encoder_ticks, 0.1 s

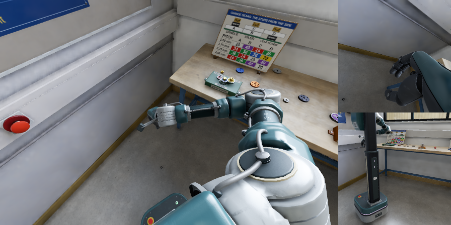R joints 45 57 -77 119 20 -65 73, 473 -160 884, 1 -1 -100, 100 1 1, 34, tips 15 22 124, 24 71 125, 6 72 125, -10 40 66, -21 39 60. Torso joints 783. Base. Head -30 54. Camera 116 -41 1495, 51 -29 -81, -50 -87 0
2563,2702,1171,3407,2280,1305,2882,34,15,22,124,24,71,125,6,72,125,-10,40,66,-21,39,60,783,0,0,2048,1706,2663

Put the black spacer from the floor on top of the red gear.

2568,2704,1175,3414,2287,1299,2878,34,14,21,124,24,70,125,6,72,125,-10,40,66,-21,39,59,758,0,0,2048,1707,2663
